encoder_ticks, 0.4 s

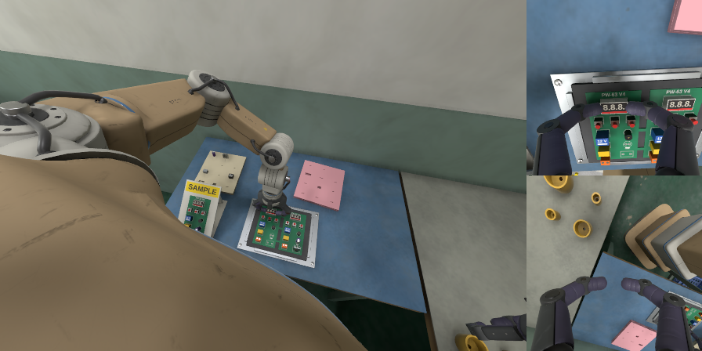R joints 109 45 -117 124 -71 3 29, 318 -293 200, 0 0 -100, -74 67 0, 18, tips 0 -18 130, 0 17 131. L joints 71 27 -111 99 -62 -21 -84, 305 205 14, -1 -2 -100, 43 -90 1, 30, tips 0 23 129, 0 -23 130. Torso joints 596. Base. Head 40 55. Camera 71 45 655, 44 37 -82, 64 -77 0
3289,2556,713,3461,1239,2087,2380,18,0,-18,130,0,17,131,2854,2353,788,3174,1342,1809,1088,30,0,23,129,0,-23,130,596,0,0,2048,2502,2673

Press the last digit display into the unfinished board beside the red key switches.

3290,2557,713,3465,1238,2086,2383,18,0,-18,130,0,17,130,2856,2354,789,3179,1338,1808,1092,27,0,24,129,0,-23,130,596,0,0,2048,2501,2673
